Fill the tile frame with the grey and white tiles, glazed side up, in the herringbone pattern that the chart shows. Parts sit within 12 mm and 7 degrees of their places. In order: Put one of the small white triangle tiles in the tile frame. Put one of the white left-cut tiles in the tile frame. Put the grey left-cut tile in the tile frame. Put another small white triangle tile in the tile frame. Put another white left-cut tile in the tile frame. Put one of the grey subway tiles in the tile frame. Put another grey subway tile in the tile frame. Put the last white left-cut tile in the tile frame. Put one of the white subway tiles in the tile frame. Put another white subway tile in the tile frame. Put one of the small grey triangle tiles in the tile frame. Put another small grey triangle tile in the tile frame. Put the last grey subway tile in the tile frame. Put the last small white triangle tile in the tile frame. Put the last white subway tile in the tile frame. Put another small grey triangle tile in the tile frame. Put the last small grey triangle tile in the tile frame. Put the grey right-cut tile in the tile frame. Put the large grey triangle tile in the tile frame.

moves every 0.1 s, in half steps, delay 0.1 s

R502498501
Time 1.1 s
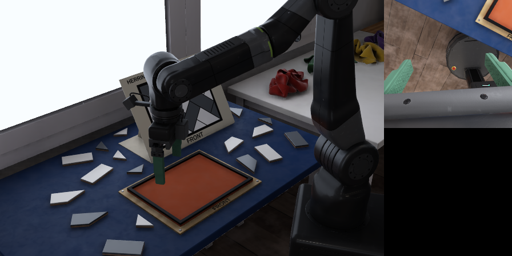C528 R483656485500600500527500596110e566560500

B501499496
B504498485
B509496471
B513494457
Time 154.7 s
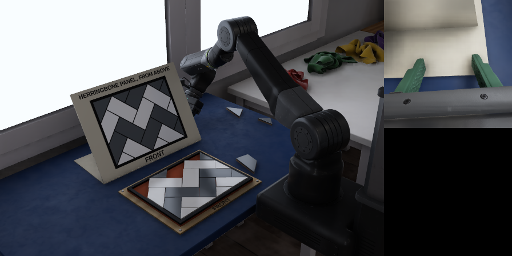C528 R480725664451573453431500572070e532621623

R561508556
R561508556
R561508556
R561508556
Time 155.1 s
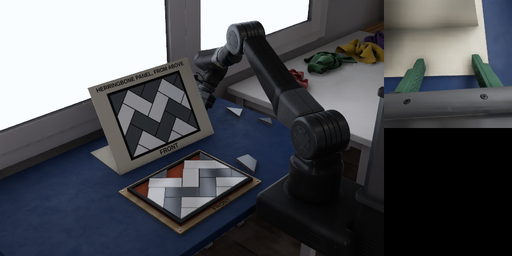C528 R492725676451574453431500572070e540626629

R559508555
R556508553
R552508548
R545508538
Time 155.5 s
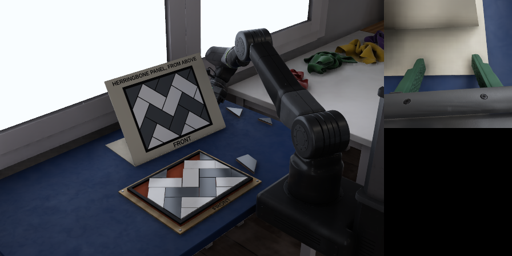C528 R504725688451574453431500572070e547634635

R536508529
R524508519
R515508510
R507502504
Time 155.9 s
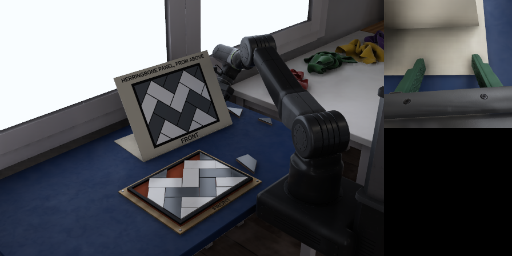C528 R510725694451574453431500572070e551640638

R506494502
R509484504
R510474507
R512474508
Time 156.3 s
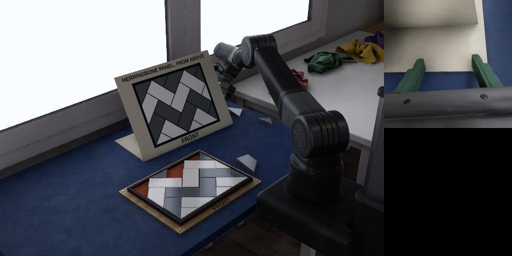C528 R512723696451574454431500573070e552640638

R510478507
R508484503
R504490501
hold
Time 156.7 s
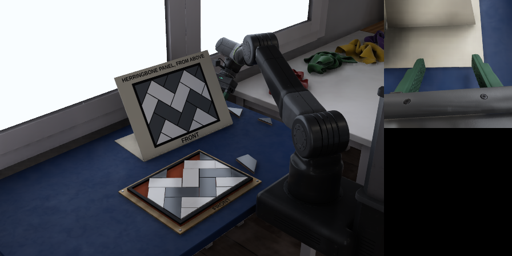C528 R514719697452574454431500573070e553639638

R501498498
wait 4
R498498496
hold
hold
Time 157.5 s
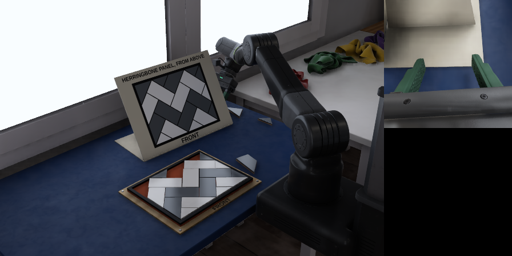C528 R514719697452574454431500573070e553639638

R501496496
hold
hold
R501496498
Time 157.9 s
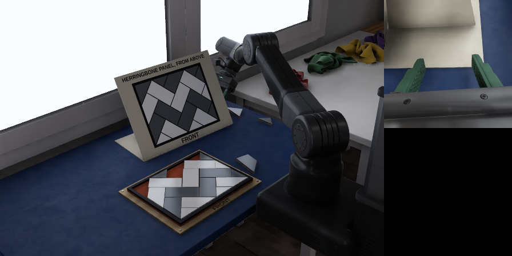C528 R514719697452574454431500573070e553638638

R504490498501502498478
R514484500503510495500
R528480502507522493500
R547484503512536486500
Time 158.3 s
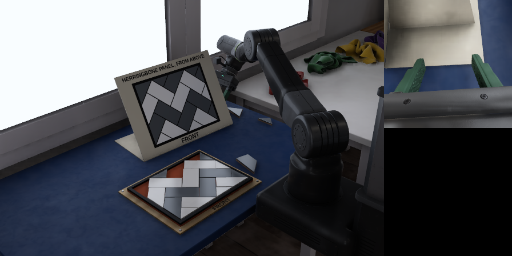C528 R516717697451576458435501576070e554635637

R565490501513550480500
R578496492512558475500
R583500481510562471500
R580502472507564468500
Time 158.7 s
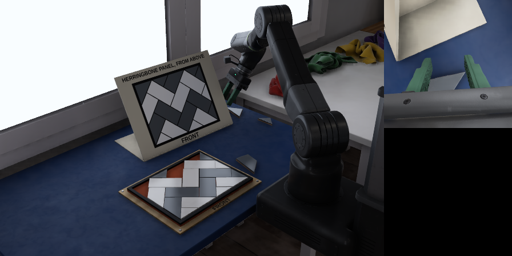C528 R531715697452586484469501595048e561614630

R580502465503564468500
R579502459500564468500
R578502456496564466500
R576506452491564467500
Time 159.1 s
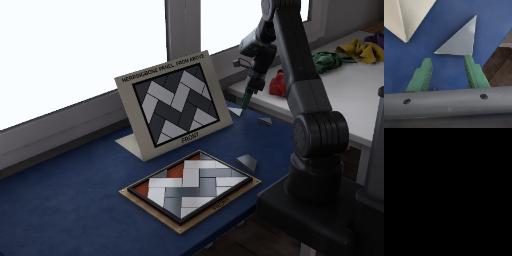C528 R548716689471596504518501598048e564597620

R574510451489562470500
R570510458488556475500
R561508464487550479500
R544506474488536485500
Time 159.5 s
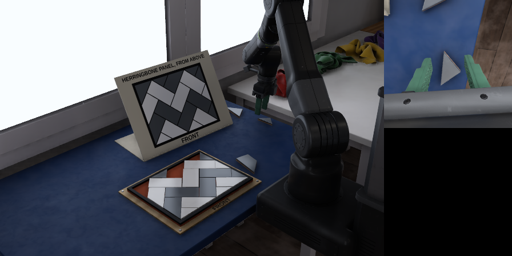C528 R564718680493600504559501580048e565591615

R526502484492520490500
R511500491496510495500
hold
hold
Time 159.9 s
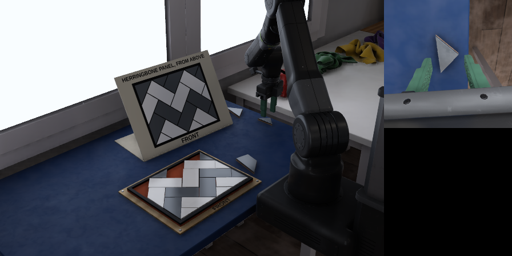C528 R569719677499600499571501571048e566591615

hold
R500510500
R500522500
R498528499
R499526497
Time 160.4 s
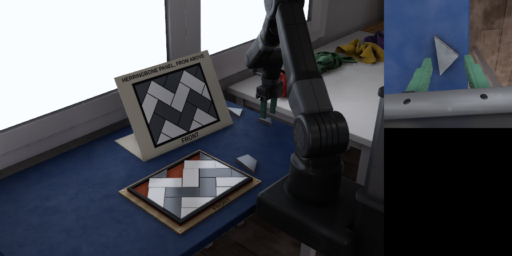C528 R569722677500600499571501571048e565593617

R499516497
R499508497500500500481
hold
hold
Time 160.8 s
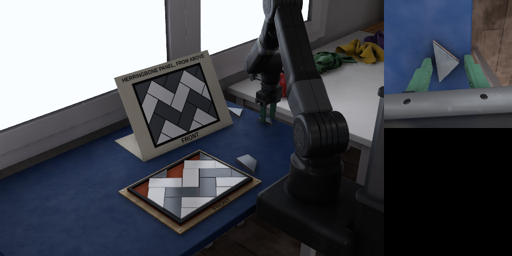C528 R569726677500600499571501571048e565596619

hold
hold
hold
R501496498
R501488496
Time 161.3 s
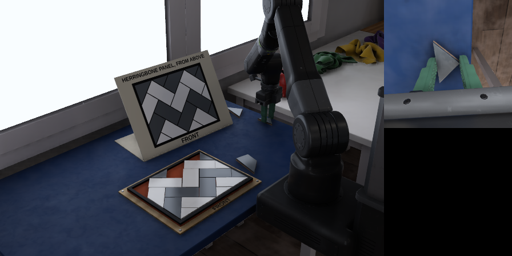C528 R569726677500600499571501571034e565596619

R497478493500502500500
R485462483500510500500
R469452467500520500500
R449456444500532500500
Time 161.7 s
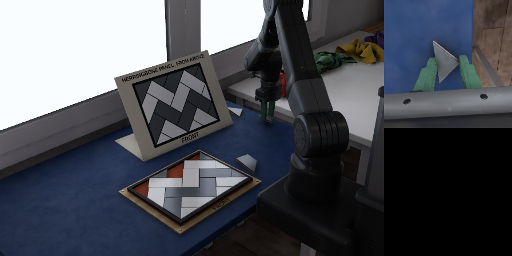C528 R568721676499600499573501569034e564592616

R431470424500544500500
R420486412500550500500
R414496405500554500500
R411498403500558500500
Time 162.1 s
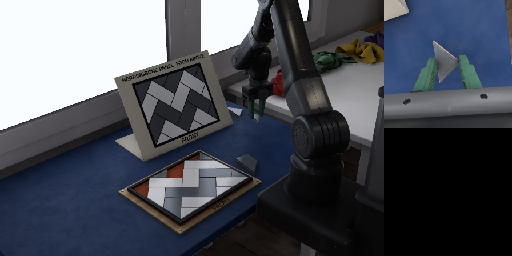C528 R553715661500600500590500543034e557583604

R411498403499558502500
R413498404499556502500
R412498406499556502500
R411500403499558502500
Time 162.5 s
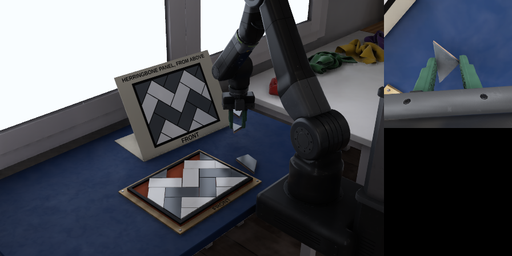C528 R534715640500600500600500501034e546578592

R411502403499558502500
R412506406500558500500
R413512407500556500500
R420514414499550502500
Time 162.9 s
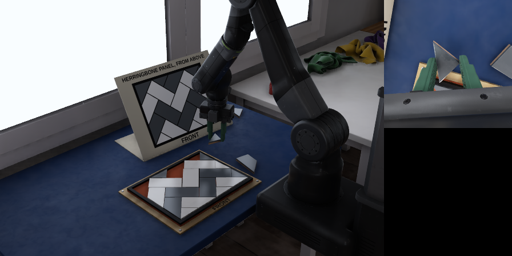C528 R514716620500600500591500459034e535576579

R433512428499544502500
R453508449499532502500
R473504469499520502500
R488502485
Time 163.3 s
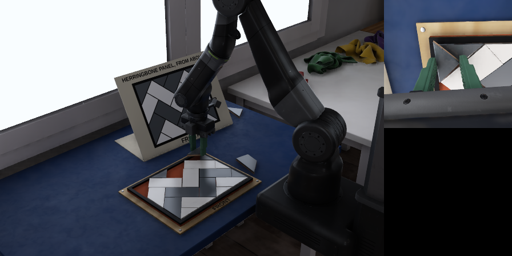C528 R499718604500600500573500432034e526578570

hold
hold
R502498501
hold
hold
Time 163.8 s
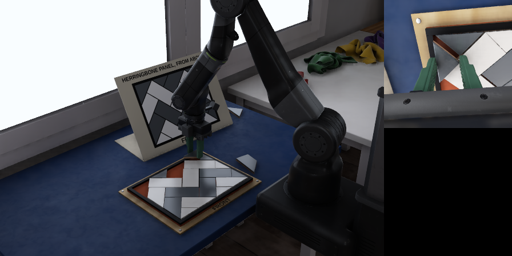C528 R498719602500600500570500429034e525578569

R503498499
R503498502
hold
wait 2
R504502498
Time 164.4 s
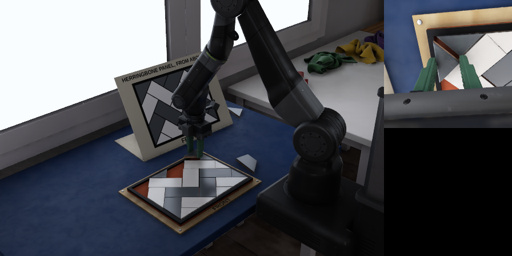C528 R498719603500600500570500429034e525578569

R504506498502502501500
R503510499
R503510499
R504508498
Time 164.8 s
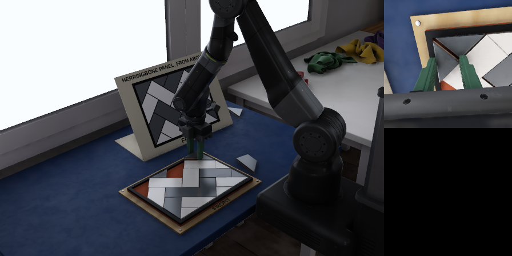C528 R498721603499600501570501428034e524579569

R502504497
R501502498500500500510
R503500499500500500508
R503498499
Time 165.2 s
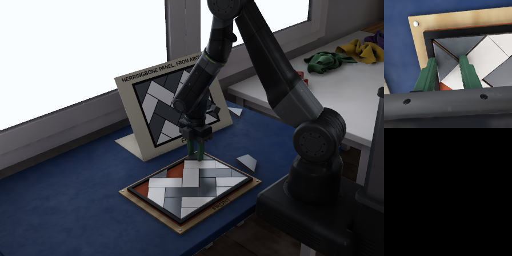C528 R498722602500600500570501428036e523580570

hold
hold
hold
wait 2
R503494499
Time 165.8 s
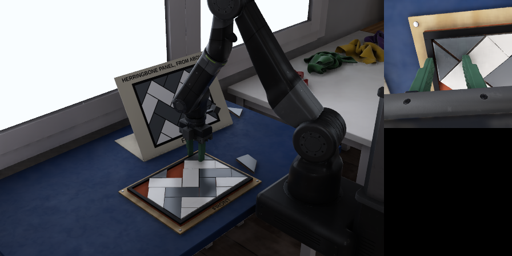C528 R498722602500600500570501428042e523580570

R506488499500498500522
R516482498500490500500
R527478499500478500500
R544480499500462500500
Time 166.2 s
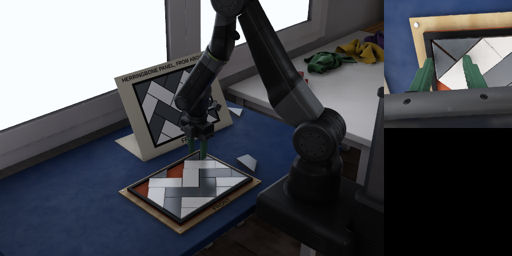C528 R500719602500600500574501432054e525578569

R562486498500448500500
R572492498500438500500
R577496497500434500500
R580500496500434500500
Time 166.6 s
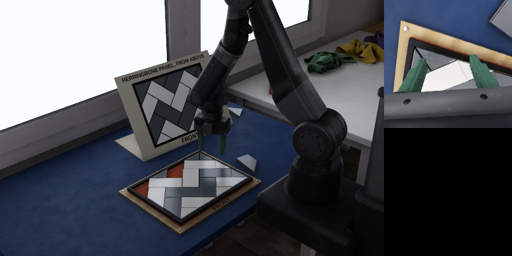C528 R514716602499600500595501468064e533574569

R579502498500434500500
R577506497501434498500
R577508497501434498500
R570508497500440500500
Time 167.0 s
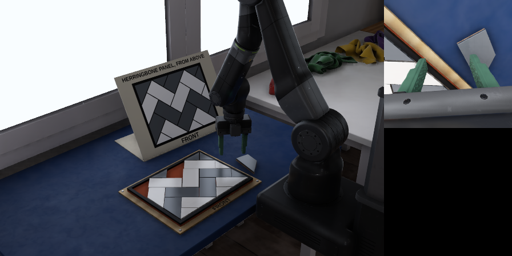C528 R531717601499600500598501517064e539571572

R560508497500448500500
R542506499501464498500
R524504500501478498500
R511500498
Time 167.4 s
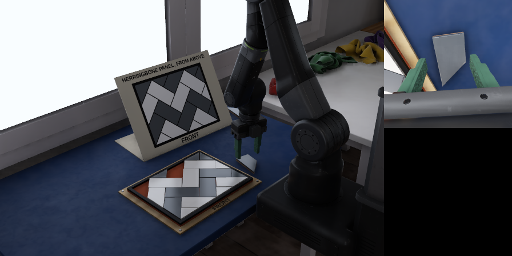C528 R542719601499600500587501549064e544571576

R504500498500496500500
hold
hold
hold
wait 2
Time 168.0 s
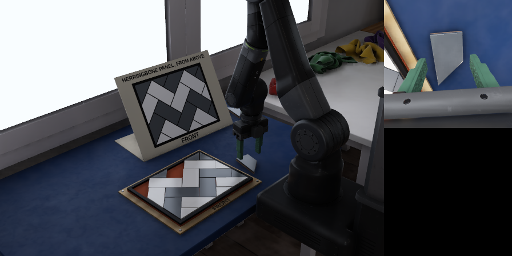C528 R543719601499600500585501552064e544571577

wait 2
R500510500
R500522500
R500526500
R501524498
